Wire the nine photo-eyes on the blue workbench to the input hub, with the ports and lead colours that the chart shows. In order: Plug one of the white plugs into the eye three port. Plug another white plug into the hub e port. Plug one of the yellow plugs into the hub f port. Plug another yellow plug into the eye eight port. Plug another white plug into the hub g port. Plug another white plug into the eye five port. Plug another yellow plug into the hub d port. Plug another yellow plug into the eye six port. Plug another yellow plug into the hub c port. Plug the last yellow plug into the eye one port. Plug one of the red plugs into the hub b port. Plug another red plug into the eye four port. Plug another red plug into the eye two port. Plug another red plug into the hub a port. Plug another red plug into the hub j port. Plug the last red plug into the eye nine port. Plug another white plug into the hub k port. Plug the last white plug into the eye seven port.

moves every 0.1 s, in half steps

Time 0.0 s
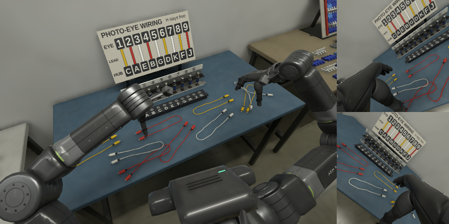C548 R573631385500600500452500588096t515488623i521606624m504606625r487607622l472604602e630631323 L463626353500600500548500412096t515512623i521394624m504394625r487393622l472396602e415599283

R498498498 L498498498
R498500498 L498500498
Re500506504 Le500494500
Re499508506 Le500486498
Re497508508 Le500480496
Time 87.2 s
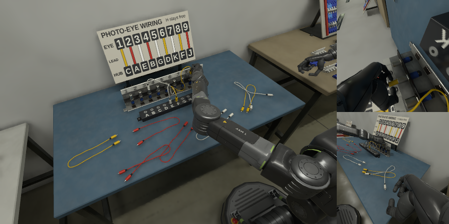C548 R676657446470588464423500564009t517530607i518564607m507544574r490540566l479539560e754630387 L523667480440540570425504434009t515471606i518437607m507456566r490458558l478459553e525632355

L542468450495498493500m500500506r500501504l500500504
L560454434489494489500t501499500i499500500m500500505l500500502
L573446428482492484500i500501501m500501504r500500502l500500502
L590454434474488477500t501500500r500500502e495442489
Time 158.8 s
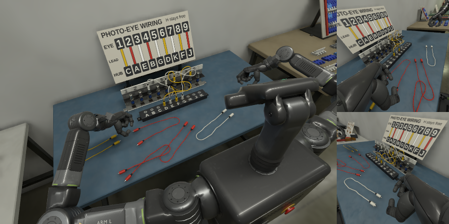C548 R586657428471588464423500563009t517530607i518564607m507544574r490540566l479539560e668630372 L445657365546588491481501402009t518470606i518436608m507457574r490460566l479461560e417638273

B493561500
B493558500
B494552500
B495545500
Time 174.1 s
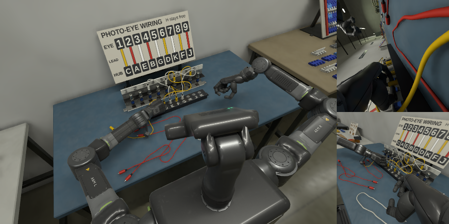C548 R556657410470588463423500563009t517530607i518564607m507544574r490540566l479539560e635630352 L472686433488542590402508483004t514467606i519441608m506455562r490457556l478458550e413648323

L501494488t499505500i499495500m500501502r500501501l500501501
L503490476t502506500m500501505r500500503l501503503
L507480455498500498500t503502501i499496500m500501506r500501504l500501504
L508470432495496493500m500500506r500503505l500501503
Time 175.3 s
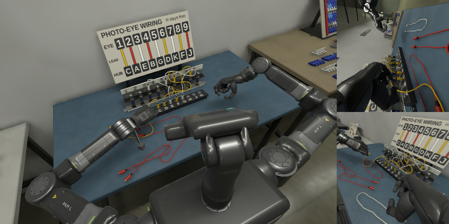C548 R556657410470588463423500563009t517530607i518564607m507544574r490540566l479539560e635630352 L463670395488574566415527455009t517470606i518435608m506457574r490459566l479460559e391643297

L420472426458472461500
L418474426456472461500
L418474426456472461500
L418474428456470461500
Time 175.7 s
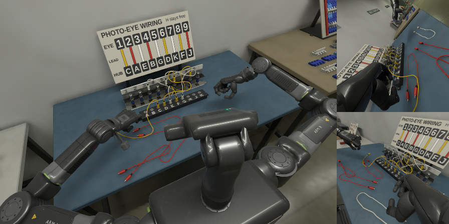C548 R556657410470588463423500563009t517530607i518564607m507544574r490540566l479539560e635630352 L446665378501593537436529429008t517470606i518436608m506457574r490460566l479460559e385637281

L416476428458470461500
L416476428458472461500
L416476426458472461500e495480425
L418478426458472461500e498480429
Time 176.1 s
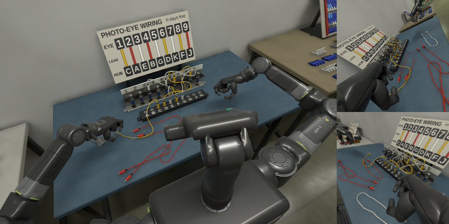C548 R556657410470588463423500563009t517530607i518564607m507544574r490540566l479539560e635630352 L431661363521597512458520411008t517470606i518436608m506457574r490460566l479460559e383634265

L420478428458472463500
L423484433460474465500
L441484449471482474500
L459490467480488482500
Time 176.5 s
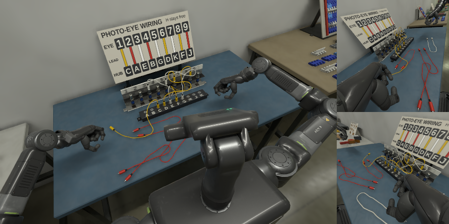C548 R556657410470588463423500563009t517530607i518564607m507544574r490540566l479539560e635630352 L417657350542590494477504403008t517470606i518436608m506457574r490460566l479460559e383632254

L482494484489494491500
L493498493
hold
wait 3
L500500502
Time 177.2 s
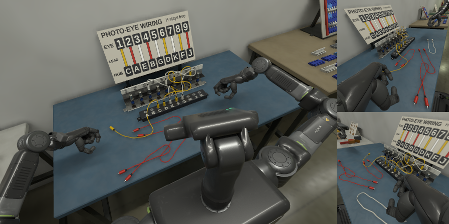C548 R556657410470588463423500563009t517530607i518564607m507544574r490540566l479539560e635630352 L415657347546588490480500402008t517470606i518436608m506457574r490460566l479460559e383632253

hold
L500500502
hold
hold
hold
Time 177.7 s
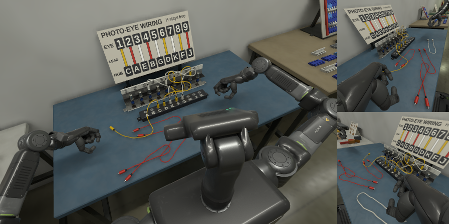C548 R556657410470588463423500563009t517530607i518564607m507544574r490540566l479539560e635630352 L415657348546588490480500402008t517470606i518436608m506457574r490460566l479460559e383632253

B499502499
B498509497
B495519494
B492530491
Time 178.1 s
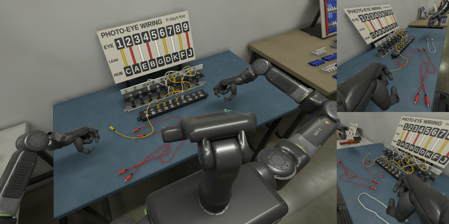C548 R554658407470588463423500564009t517530607i518564607m507544574r490540566l479539560e632630349 L412657347546588490479499402008t517470606i518436608m506457574r490460566l479460559e380632252

B490539488
B488548485
B486554482
B485560480
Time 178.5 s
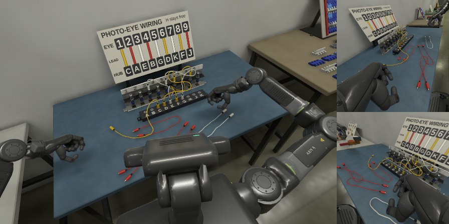C548 R542657392468588465426500568009t517530607i518564607m507544574r490540566l479539560e620630333 L398657338545588488474500403008t517470606i518436608m506457574r490460566l479460559e364632246

B484565479
B483568478
B483569478
B483569478
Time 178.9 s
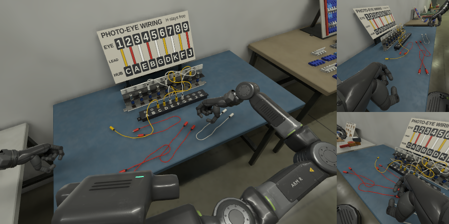C548 R527657373466588467431500572009t517530607i518564607m507544574r490540566l479539560e601630309 L379657328544588485468500405008t517470606i518436608m506457574r490460566l479460559e339632239

B483568478
B484563479
B486559481
B487551484
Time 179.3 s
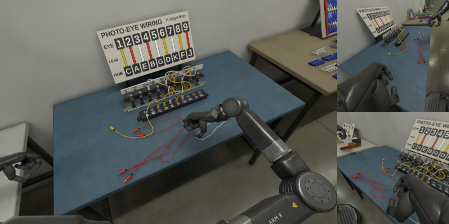C548 R510657356465588469435500576009t517530607i518564607m507544574r490540566l479539560e581630287 L361657320544588483463500407008t517470606i518436608m506457574r490460566l479460559e316632233

B489544486
B491535488
B494525492
B496515495
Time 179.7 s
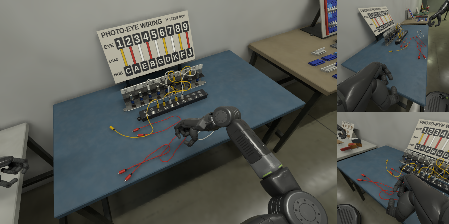C548 R502657348464588471437500578009t517530607i518564607m507544574r490540566l479539560e568630276 L351657316543588481460500408008t517470606i518436608m506457574r490460566l479460559e302632231

hold
hold
hold
hold
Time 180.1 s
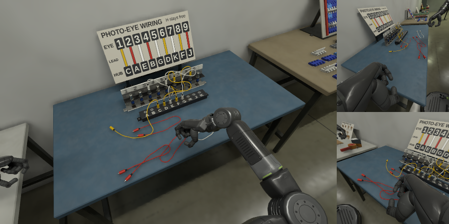C548 R503657348463588470438500578009t517530607i518564607m507544574r490540566l479539560e567630275 L352657317543588481460500408008t517470606i518436608m506457574r490460566l479460559e300632231

hold
R481502506500506500500t500498500i500501501
R462508516500514500500t500497500i500502501
R430518532500528500500i500502500
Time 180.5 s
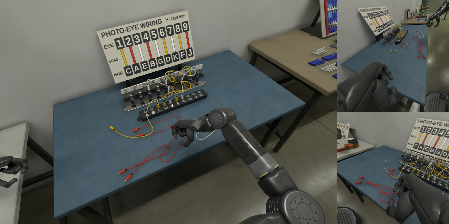C548 R497658350462588473442500582012t517528607i518566608m507544574r490540566l479539560e567630276 L351657316543588481460500408008t517470606i518436608m506457574r490460566l479460559e300632231

R404526547500540500500t500499500
R383530555500546500500
R375532558500550500500
R372530560502552500500
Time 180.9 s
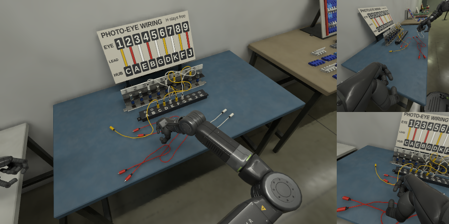C548 R478664360456588483466501594013t517527607i518567608m507544574r490540566l479539560e561631288 L351657316543588481460500408008t517470606i518436608m506457574r490460566l479460559e300632231

R370532560502552500500e425500596
R372530560502552500500e408500600
R370530560502552500500
R372532560502552498500
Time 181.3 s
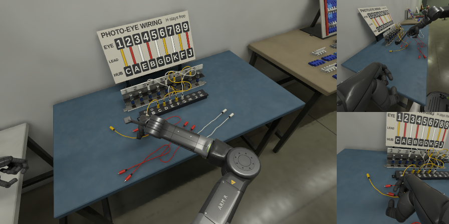C548 R450671374453588501504501600013t517527607i518567608m507544574r490540566l479539560e543632307 L351657316543588481460500408008t517470606i518436608m506457574r490460566l479460559e300632231

R372532560502552498500
R372532560502554500500e338516578
R375532558502554500500e328514561
R379534555502552498500e322516542
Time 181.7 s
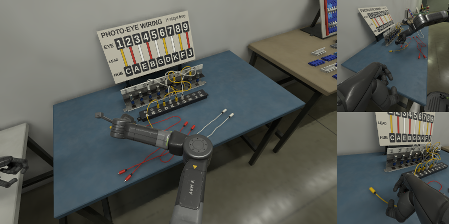C548 R425678387456588517538501593013t517527607i518567608m507544574r490540566l479539560e514635323 L351657317543588481460500408008t517470606i518436608m506457574r490460566l479460559e300632231

R390538550502550498500e325520520
R419546535502544498500e355524503
R453550521502536500500e394526494
R483546508502526500500
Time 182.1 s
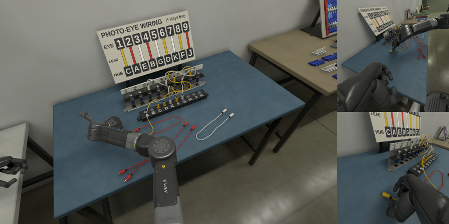C548 R410686394462589527559500581013t517527607i518567608m507544574r490540566l479539560e485639325 L351657316543588481460500408008t517470606i518436608m506457574r490460566l479460559e300632231

R498530504502516500500
R504516500
hold
R502500498
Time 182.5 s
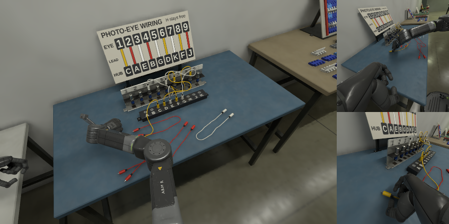C548 R410691394464588530565500576013t517527607i518567608m507544574r490540566l479539560e481642324 L351657316543588481460500408008t517470606i518436608m506457574r490460566l479460559e300632231

hold
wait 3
R506498499
hold
R506498499
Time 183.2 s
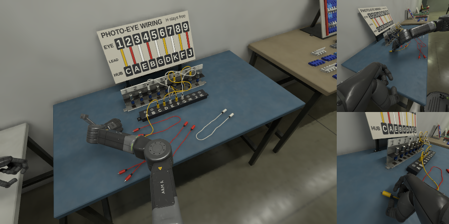C548 R410691394464588530565500576013t517527607i518567608m507544574r490540566l479539560e482642324 L351657316543588481460500408008t517470606i518436608m506457574r490460566l479460559e300632231

hold
hold
hold
R499500506
R496506514
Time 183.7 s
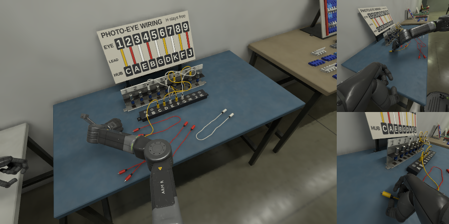C548 R410691395464588530565500576013t517527607i518567608m507544574r490540566l479539560e481642324 L351657316543588481460500408008t517470606i518436608m506457574r490460566l479460559e300632231

R492514519
R488520521
R492522517
R497522510
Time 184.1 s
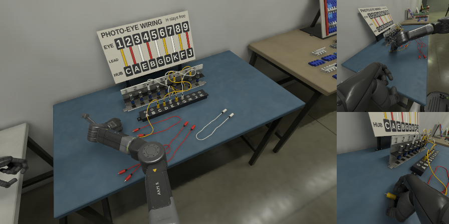C548 R408695399464588530565500576013t517527607i518567608m507544574r490540566l479539560e476644323 L351657316543588481460500408008t517470606i518436608m506457574r490460566l479460559e300632231

R502518502
R502512498
R502504498
hold
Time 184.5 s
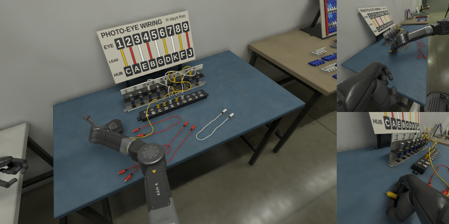C548 R408698400464588530565500576013t517527607i518567608m507544574r490540566l479539560e475646323 L351657316543588481460500408008t517470606i518436608m506457574r490460566l479460559e300632231

hold
hold
hold
hold
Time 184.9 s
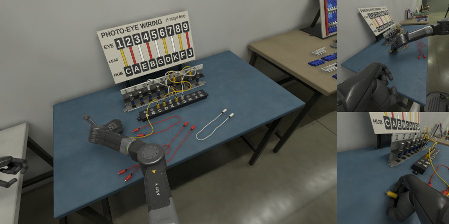C548 R408698400464588530565500576013t517527607i518567608m507544574r490540566l479539560e475646323 L351657316543588481460500408008t517470606i518436608m506457574r490460566l479460559e300632231

hold
Rt500505500i500495500
hold
Ri500495500
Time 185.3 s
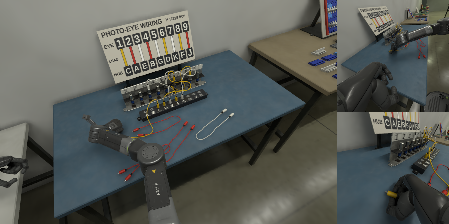C548 R408698400464588530565500576007t517532607i518562608m507544574r490540566l479539560e475646323 L351657316543588481460500408008t517470606i518436608m506457574r490460566l479460559e300632231

Rt500502500i500495500
Ri500495500
Rt500501500i500495500
Rt500499500i500499500
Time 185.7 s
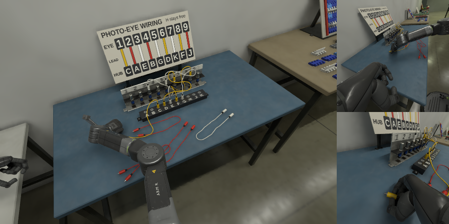C548 R408698400464588530565500576004t517532607i518558608m507544574r490540566l479539560e475646323 L351657316543588481460500408008t517470606i518436608m506457574r490460566l479460559e300632231

Rt501506496i501494496m500500498r500500499l500500499
Rt502514491i503487491m500500497r500500497l500500497
Rt503520488i504483488m500500497
Rt502518490m500500497r500500497
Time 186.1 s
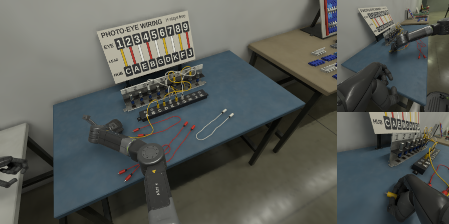C548 R408698400464588530565500576002t518534605i519557607m507544572r490540563l479539557e475646323 L351657316543588481460500408008t517470606i518436608m506457574r490460566l479460559e300632231

Rt502519490i504482489m500500497r500500497l501501497
Rt502519489m500500497
Ri504481488m500500497r500500497
Rm500500497r500501497l500500498
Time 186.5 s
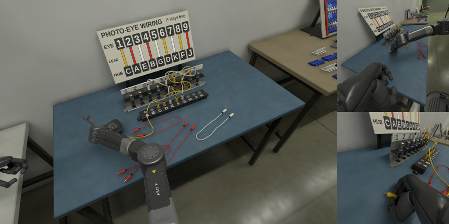C548 R408698400464588530565500576001t518534606i518557608m507544567r490540560l479540554e475646323 L351657316543588481460500408008t517470606i518436608m506457574r490460566l479460559e300632231

R502496498
R502488498m500500497r500501498l500500498
R502480498
R502468498m500501498r500501498l500501498
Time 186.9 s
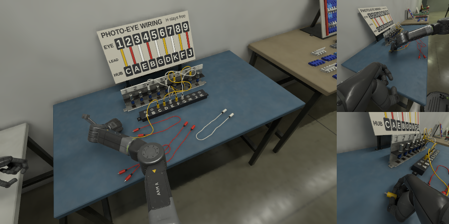C548 R408696399464588530565500576001t518534606i519557608m507544564r490541558l479540552e475645323 L351657316543588481460500408008t517470606i518436608m506457574r490460566l479460559e300632231

R502458498
R502452498e503472506
R502456498i504481487m500501499r499501499l500501499
R504468500
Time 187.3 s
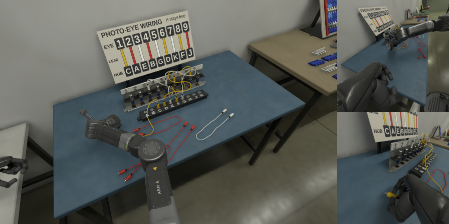C548 R408688399464588531565500576002t518534606i519557608m507545563r490542556l478542551e476641324 L351657316543588481460500408008t517470606i518436608m506457574r490460566l479460559e300632231

hold
R502494498
hold
hold
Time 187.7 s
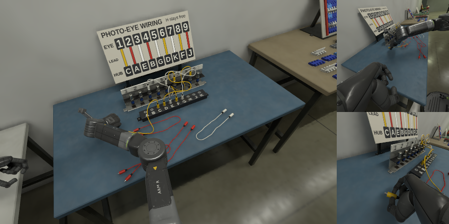C548 R408687400464588530565500576002t518534606i519557608m507546563r490542556l478542551e477640324 L351657316543588481460500408008t517470606i518436608m506457574r490460566l479460559e300632231

R502498498
R504498496500498500500
R515492490500492500500
R533486480500482500500
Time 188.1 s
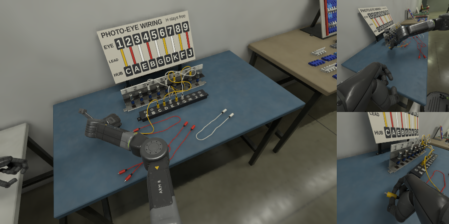C548 R408687399464588530563500577002t518534606i519557608m507546563r490542556l478542551e479640324 L351657316543588481460500408008t517470606i518436608m506457574r490460566l479460559e300632231

R561474463500468500500
R585466445500454500500e653484501
R600460433500446502500e673478486
R605458427498442502500
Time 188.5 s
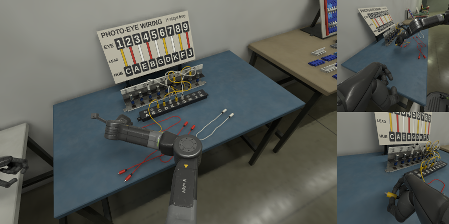C548 R425680387456588517536499593002t518534606i519557608m507546563r490542556l478542551e506637324 L351657316543588481460500408008t517470606i518436608m506457574r490460566l479460559e300632231

R603458427498440500500
R603456427498438500500
R603456427500440500500
R603456427500440500500
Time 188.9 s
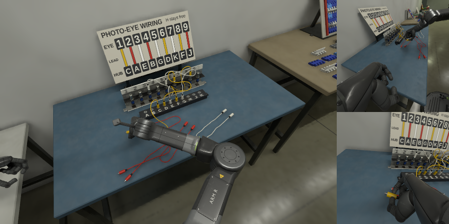C548 R445672372454589499496500600002t518534606i519557608m507546563r490542556l478542551e536634313 L351657316543588481460500408008t517470606i518436608m506457574r490460566l479460559e300632231

R603458427500440500500
R603456429498438502500
R601456429498438502500
R601454429498440502500
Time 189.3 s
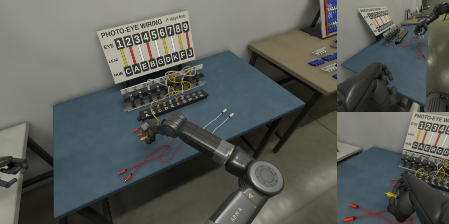C548 R465664357458589480457500590002t518534606i519557608m507546563r490542556l478542551e554631296 L351657316543588481460500408008t517470606i518436608m506457574r490460566l479460559e300632231

R597458431500442500500
R590460436500444500500
R568468449498456502500
R546478465498470502500
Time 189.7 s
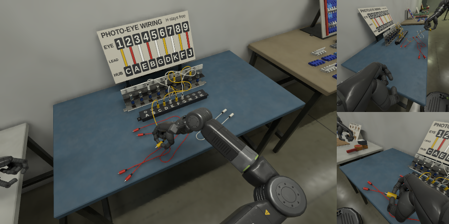C548 R480658345466588468430500572002t518534606i519557608m507546563r490542556l478542551e562631285 L351657316543588481460500408008t517470606i518436608m506457574r490460566l479460559e300632231

R524490483498484500500
hold
hold
hold
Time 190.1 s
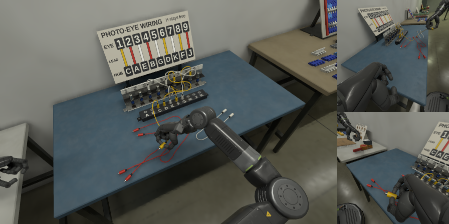C548 R483657344468588466427500568002t518534606i519557608m507546563r490542556l478542551e563631284 L351657316543588481460500408008t517470606i518436608m506457574r490460566l479460559e300632231

hold
hold
R498498500e500492500
hold
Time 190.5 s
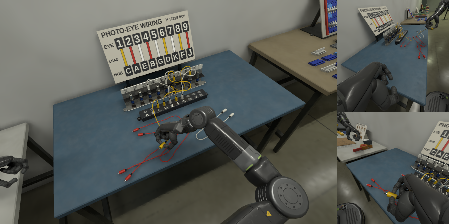C548 R482657344468588466427500568002t518534606i519557608m507546563r490542556l478542551e563630284 L351657316543588481460500408008t517470606i518436608m506457574r490460566l479460559e300632231

hold
hold
hold
R500498498t502519489i504481486r500501500
B501499500
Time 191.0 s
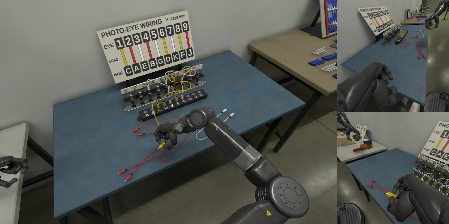C548 R482657344468588466427500568002t518534606i519557608m507546563r490542556l478542551e562630284 L351657316543588481460500408008t517470606i518436608m506457574r490460566l479460559e300632231

B508497500
B522492499
B537487499
B548482499
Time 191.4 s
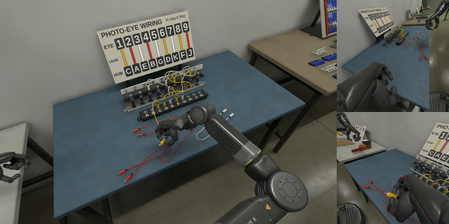C548 R483656348468589467427500569002t518534606i519557608m507546563r490543556l478542551e564630293 L352656320543588482460501408008t517470606i518436608m506457574r490460566l479460559e302632240

B552480499
B552480498
B544483499
B532488499
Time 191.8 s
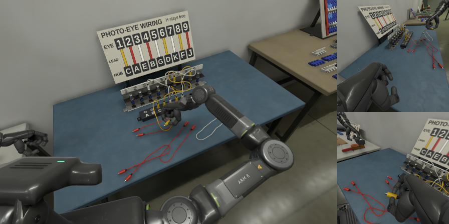C548 R488658373468588466428500569002t518534606i519557608m507546563r490543556l478542551e568630314 L356657346543588480459499409008t517470606i518436608m506457574r490460566l479460559e305632262

B516494500
hold
hold
hold
